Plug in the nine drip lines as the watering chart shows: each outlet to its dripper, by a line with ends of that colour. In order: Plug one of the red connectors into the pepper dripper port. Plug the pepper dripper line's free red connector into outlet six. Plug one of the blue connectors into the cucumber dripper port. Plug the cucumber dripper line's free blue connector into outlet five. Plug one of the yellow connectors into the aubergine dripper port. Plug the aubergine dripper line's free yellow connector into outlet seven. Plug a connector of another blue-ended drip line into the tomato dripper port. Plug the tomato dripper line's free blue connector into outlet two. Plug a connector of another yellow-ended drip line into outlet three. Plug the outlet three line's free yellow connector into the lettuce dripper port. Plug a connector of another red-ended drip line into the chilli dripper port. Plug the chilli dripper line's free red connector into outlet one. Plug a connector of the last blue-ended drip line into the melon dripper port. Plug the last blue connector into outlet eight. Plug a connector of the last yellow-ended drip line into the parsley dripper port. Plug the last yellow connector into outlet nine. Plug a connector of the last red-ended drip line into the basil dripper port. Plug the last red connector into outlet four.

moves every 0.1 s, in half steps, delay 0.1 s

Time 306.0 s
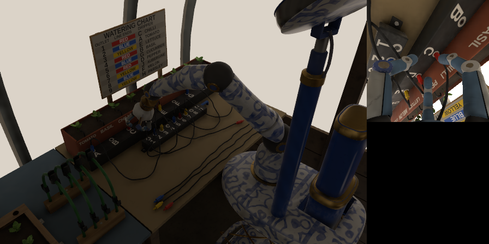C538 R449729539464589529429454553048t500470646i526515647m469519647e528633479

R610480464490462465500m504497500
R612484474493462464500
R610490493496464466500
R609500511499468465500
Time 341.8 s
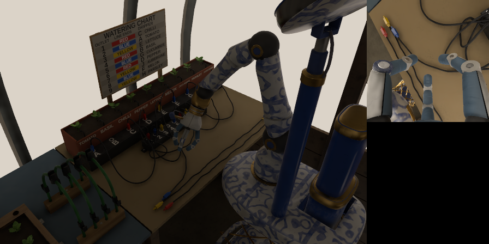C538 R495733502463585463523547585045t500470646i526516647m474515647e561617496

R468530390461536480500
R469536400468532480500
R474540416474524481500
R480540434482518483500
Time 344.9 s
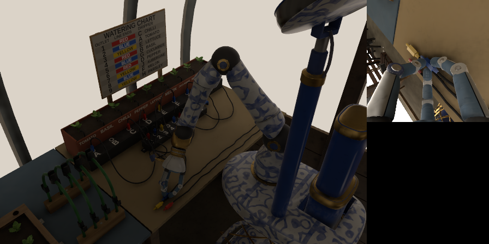C538 R481754463473577443559560554012t500488647i513507648m487507648e534633502

Rt500505500
Rt500505500
Rt500503500
Rt500505497i492496496m508496496
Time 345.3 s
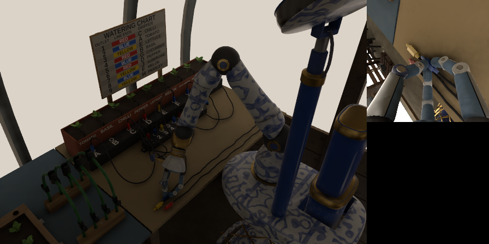C538 R481754463473577443559561554009t500493647i514507647m486507647e534633502

hold
R500492500t500505497i492496497m508496497
R500482500t500504498
R500472500t500505498i492497497m508496497
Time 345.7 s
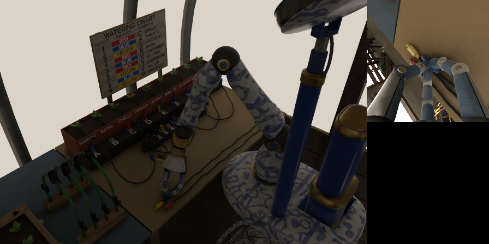C538 R481754463473577443559560554004t500496645i511506646m489506646e534632501

R500466500t500505497i491496495m509495495
R500468500t500505497i490495494m510495494
R500476500t500506497i489495494m512494494
Rt500507496i488494493m513494493
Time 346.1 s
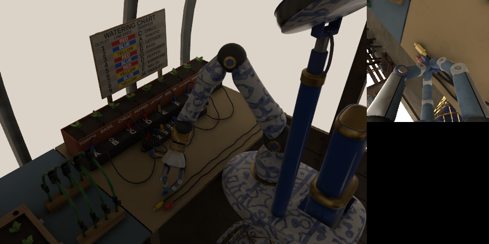C538 R481747463473577443559560554003t500497645i511505646m489505646e539628498

Rt500508495i487494492m514493492
R500500500t500509494i486493491
Ri485492490m516492490
R502498501t500510495i484492490
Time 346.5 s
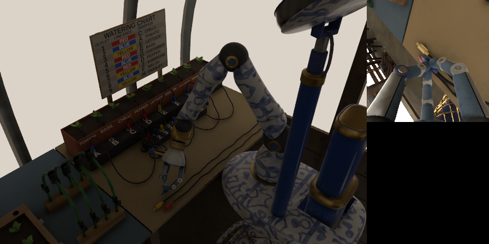C538 R481746463473577443559561554002t500498644i511505646m489505646e540627497

R502490508504498500500t500510494i483491489m518491489
R505480516508494502500t500511493i482491488m519491488
R510464535514488503500t500512492i481490487m520490487
R517450556520484505500i480489486m521490486
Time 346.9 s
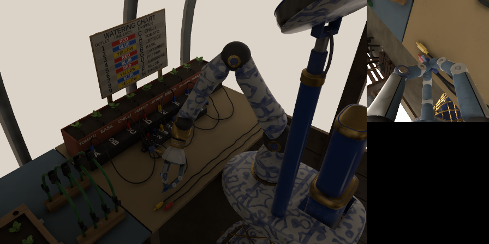C538 R482743465473579444557559557002t500498644i511506646m489505646e542625496

R524440576530478508500
R528438592538474510500
R531446603543472509500
R533456608546472508500
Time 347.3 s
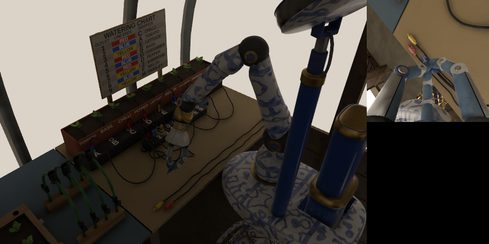C538 R486731481476588458543548576001t500499644i511506646m489505646e556618490

R534468614549472507500
R537478617553472507500
R538486620556472507500
R538488620559470506500
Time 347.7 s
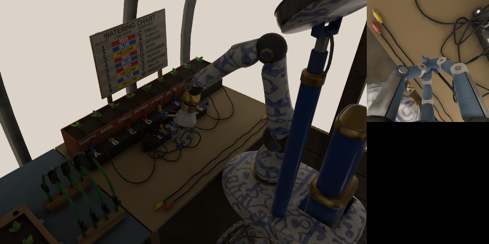C538 R494724507475596487522518596001t500499644i511506646m489505646e567614485

R538488620562468505500
R539488618562468505500
R538488620561466502500
R535490616557466500500
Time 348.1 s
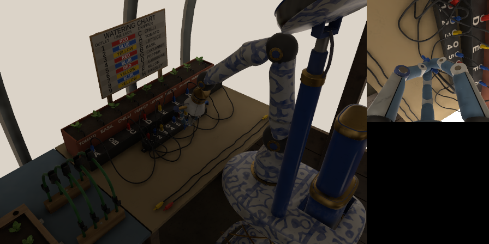C538 R502722534469592523499476597001t500499644i511506646m489505646e574613483

R529492587543474501500
R521494560528482500500
R518494549522484498500
R516494548521486500500
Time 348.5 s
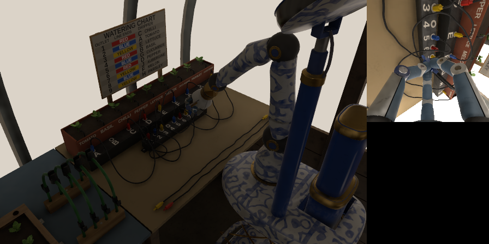C538 R508720554461581544481446582001t500499644i511506646m489505646e574613485

R516494548521486500500e483502502
R522490570526480499500e471506511
R531486603536468497500e459510532
R534494614537462496500e448518555
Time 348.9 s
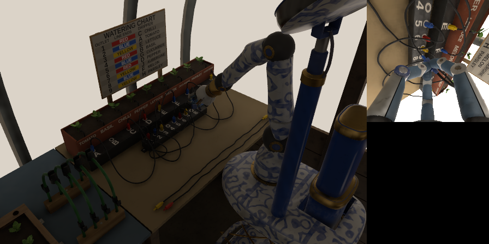C538 R511718566455573551471434569001t500499644i511506646m489505646e571614487

R529506604532462495500
R515524582527462497500
R502542557521464496500
R488558533514470496500
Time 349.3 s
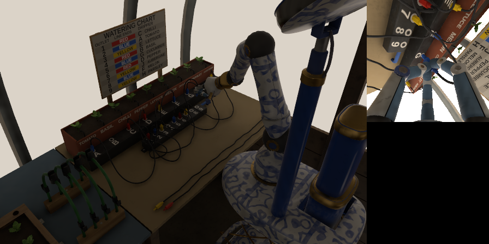C538 R516720588441562552453422541001t500499644i511506646m489505646e558620502

R478570510505474498500
R477568501499480497500
R482556499495486497500
R487538495494490499500
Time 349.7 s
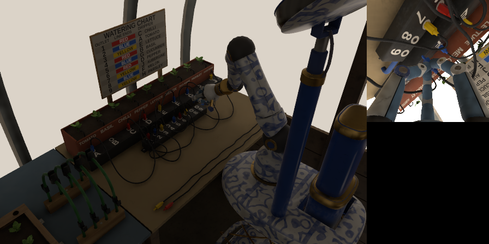C538 R512734592433561542444421526001t500499644i511506646m489505646e547631516

R493522496494496499500
R497512498497498498500
hold
hold
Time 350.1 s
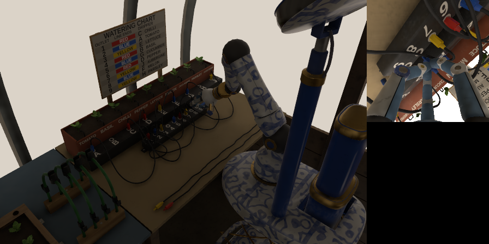C538 R510740591432564536442423526001t500499644i511506646m489505646e545635520

hold
R498498499498500499500
R498500499497500498500
R498500499494500494500
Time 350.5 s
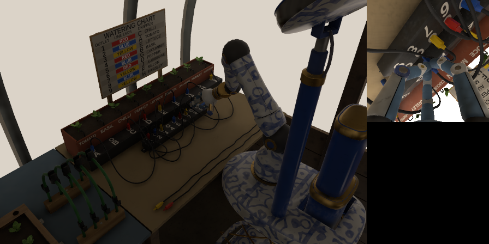C538 R510740591432564536442423526001t500499644i511506646m489505646e545635520

R497502501493500492500
R497504501495500493500
R499506502496500495500
R500508500e489506499
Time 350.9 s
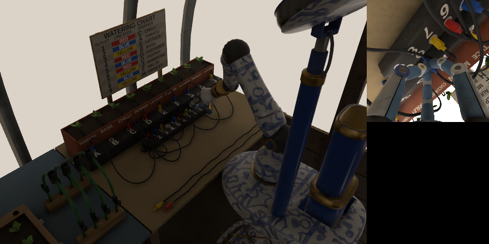C538 R509741591435569533438427530001t500499644i511506646m489505646e545634519

R501508498
R500506500
hold
hold
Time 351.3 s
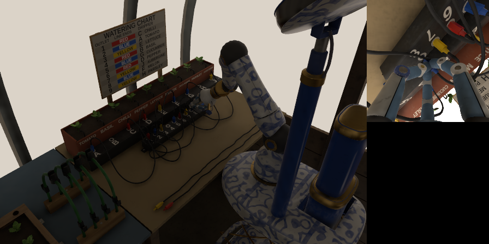C538 R509742591436570532437428530001t500499644i511505646m489505646e543636520

hold
R501504498
R501508498
R501512498
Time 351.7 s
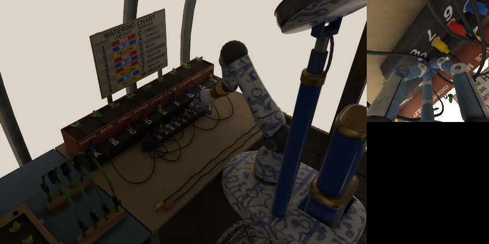C538 R509743591436570532437428530001t500499644i511505646m489505646e543636520

R501514498
hold
Rm521489486
hold
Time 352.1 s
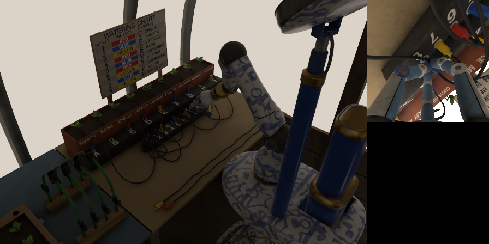C538 R510744591436569533437428530001t500500643i511506646m489506646e543637521

hold
R500500500t500508495i481490488m519490488
R500498500t500498499i490495494m510495494
R500494500498502495500t500486502i501501499m499501499
R501488498494502490500t500483503i504504500m495504500
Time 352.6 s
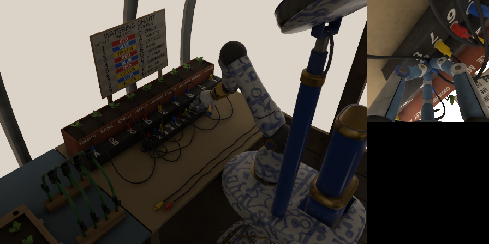C538 R510744591436570532437428530001t500499643i511505646m489505646e543637521

R498476499489502482500i505505501m495506501
R495468504488502477500i505504502
R492478507490504478500i502502501m498502501
R491492508489504482500
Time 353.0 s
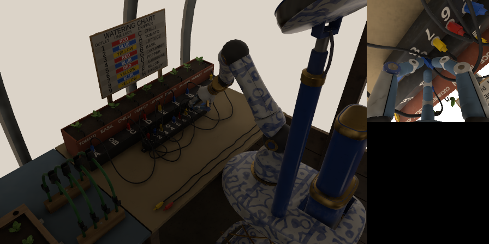C538 R509740590446579528430439536020t500482646i515509646m485509646e543633516

R494500506493502489500i499500500m500499500
hold
R500498500
hold
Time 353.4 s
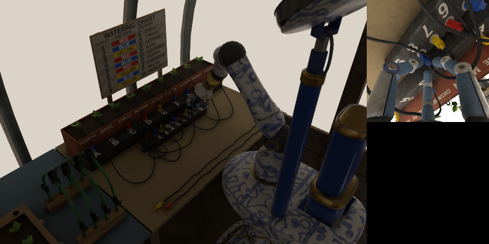C538 R508739592453585525425447540021t500482646i516509647m484509647e541634514

Ri496497500m505498500
Ri490494495m510494495
Ri490494495m510494495
Ri490494494m510494494
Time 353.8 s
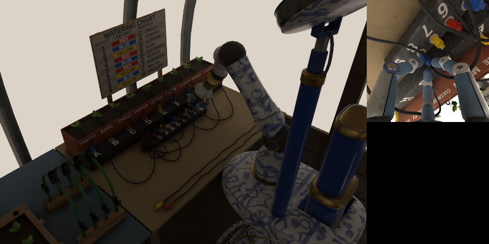C538 R508739592453585525425447540015t500482646i512507646m488507646e541634514

Ri490495494m510495494
Rm511496494
Rm510497494
hold
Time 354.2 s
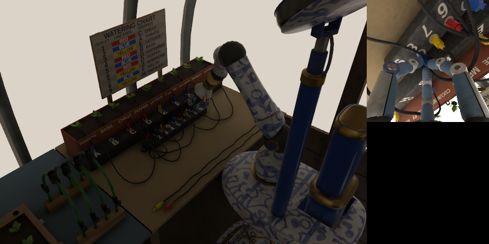C538 R508739592453585525425447540008t500482646i509503643m491503643e541634514

Ri490498495m510498495
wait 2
R498512499
R496522500
R497528498
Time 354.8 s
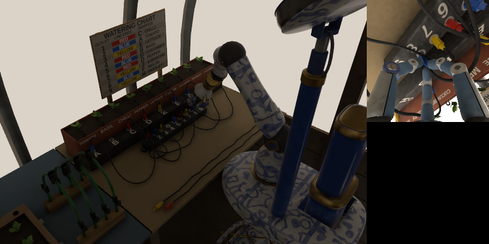C538 R508740592453585525425447540008t500482646i509504643m491504643e541634514

R498532499
R498532499
R499526497
R498522499i491496496m507496497
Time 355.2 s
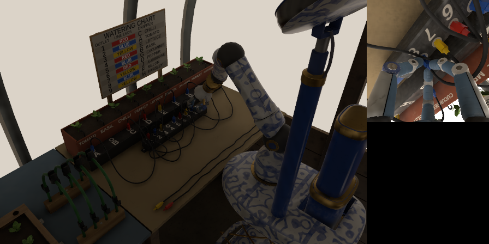C538 R508743592453584526426446540011t500482646i509506643m491507643e540635516

Rm507496497
R495520502
hold
R492520502
R492518502
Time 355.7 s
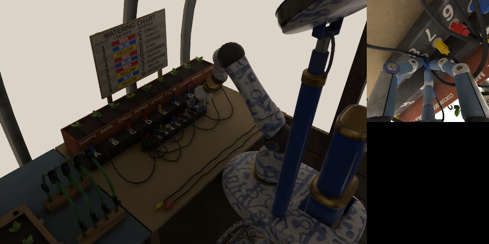C538 R508743592452584526426446540011t500482646i509507643m491507643e540636516

R495508502
R497498501
R498490499
R498484499
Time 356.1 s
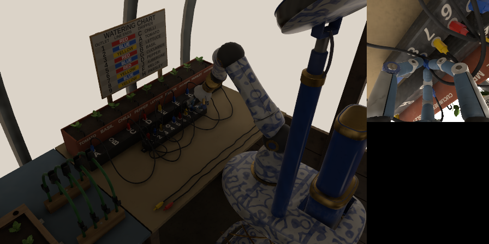C538 R508742592453585525425447540010t500482646i509505643m490505643e540635515

R498486499i492498497m508499497
Ri494500498
Ri495500498
Rm508499497
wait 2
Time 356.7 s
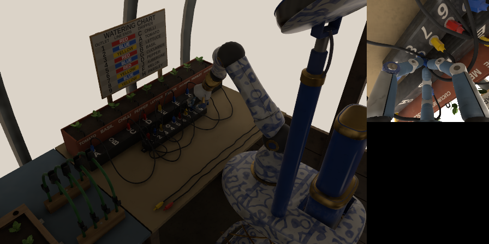C538 R507740592453585525425447540009t500482646i508503644m490503645e540634514

R501496498
R501494498
hold
Ri495500498m507499497
Ri495499498m506499497
Rm506499498
R501498498t500496500i513510503m490510502
R503500499t500491500i520515503m483515501
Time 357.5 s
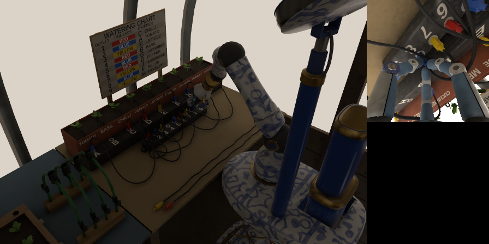C538 R507740592453585525425447540009t500482646i508502644m490502645e540634514

R503502499t500489500i524517502m479518500
R503504499i512507501m488508500
R505502496i506504500m497501500
R512494491
